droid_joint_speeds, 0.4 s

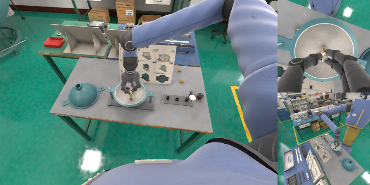R joints 90 31 -112 113 -68 -9 87, 648 -91 147, 1 4 -100, 12 99 4, 6, tips 0 -15 176, 15 13 178, -15 13 178. Torso joints 868. Head -13 55. Camera 128 -22 872, 55 -13 -82, -23 -97 0

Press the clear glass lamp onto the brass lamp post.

[-0.01, 0.00, 0.00, -0.01, 0.01, -0.01, -0.01, 1.00, 0.000, 0.000, 0.000, 0.000, 0.000, 0.000, 0.000, 0.000, 0.000, 0.000, 0.00, 0.00]
